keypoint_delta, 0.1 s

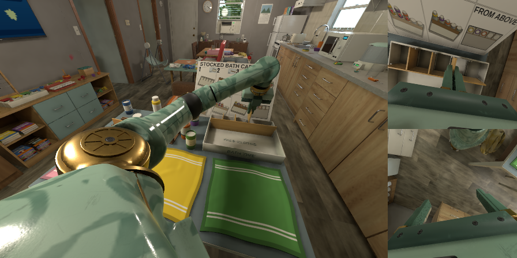R 398 195 -199, 0 100 0, -47 0 88, 110. L 261 322 550, 9 95 31, 97 -1 -24, 3. Base. Head 62 38. Camera 433, 0 61 79, 100 0 0

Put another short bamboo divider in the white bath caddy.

R500500500 L500505500495499502503499499 B500500500 E500500
